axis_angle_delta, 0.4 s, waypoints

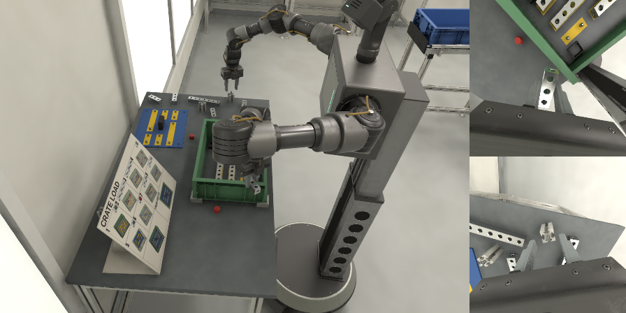R 542 -536 89, 0 0 -100, -87 -49 0, 46. L 360 204 169, 0 1 -100, -78 -63 -1, 24. Base. Camera 345 1063 1096, 7 -73 -68, -99 -14 5

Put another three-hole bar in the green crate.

right position: 0.0 0.0 0.0
left position: 2.5 -9.2 -0.1; rotation: -0.02 0.01 -1.00 23.3; gripper: 0.0
base: 0.0 0.0 0.0
